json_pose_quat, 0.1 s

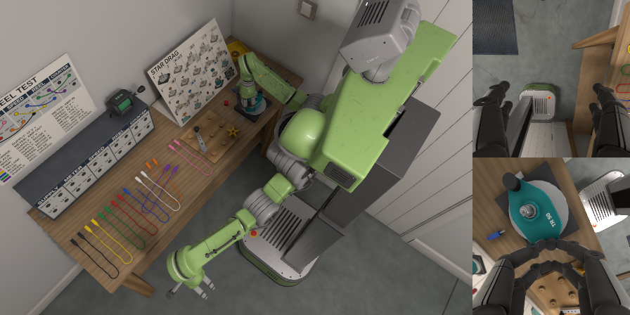R 473 -144 83, 0 1 -100, -87 48 0, 12, tips 19 -14 146, 18 14 146, -18 5 143, -18 -6 143. L 151 567 152, 1 -1 -100, 100 0 1, 126, tips 18 74 147, 18 -74 147, -18 -74 147, -18 74 147. Base. Camera -26 639 1309, 26 -39 -88, -79 -62 4
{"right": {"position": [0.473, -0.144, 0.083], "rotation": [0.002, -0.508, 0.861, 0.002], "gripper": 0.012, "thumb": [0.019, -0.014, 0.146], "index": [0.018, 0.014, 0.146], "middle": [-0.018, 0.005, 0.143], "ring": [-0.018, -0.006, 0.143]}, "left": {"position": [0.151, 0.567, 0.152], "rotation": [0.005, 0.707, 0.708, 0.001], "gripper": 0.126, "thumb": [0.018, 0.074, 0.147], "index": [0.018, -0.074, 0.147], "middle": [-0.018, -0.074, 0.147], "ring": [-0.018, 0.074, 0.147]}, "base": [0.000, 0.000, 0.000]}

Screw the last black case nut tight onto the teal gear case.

{"right": {"position": [0.478, -0.151, 0.083], "rotation": [0.002, -0.263, 0.965, 0.001], "gripper": 0.000, "thumb": [0.019, 0.003, 0.138], "index": [0.018, -0.010, 0.134], "middle": [-0.018, -0.009, 0.135], "ring": [-0.018, 0.009, 0.135]}}
